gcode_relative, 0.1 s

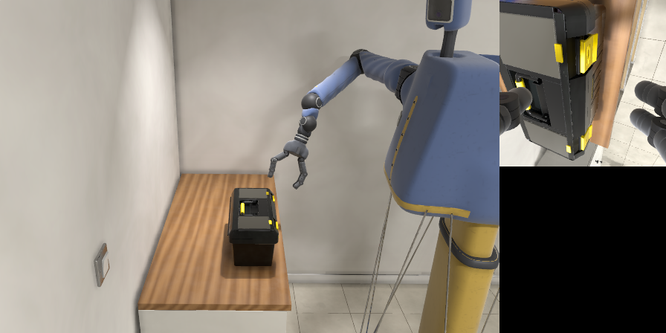R 552 -303 264, 34 37 -87, -92 -7 -39, 100, tips 0 -62 177, 15 60 178, -15 61 178. Base. Camera 475 1442 1061, 12 -91 -39, -99 -14 1

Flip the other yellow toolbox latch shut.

G91 G1 X-0.1 Y-11.8 Z3.7 A-0.1 B0.4 C0.2 S100.1
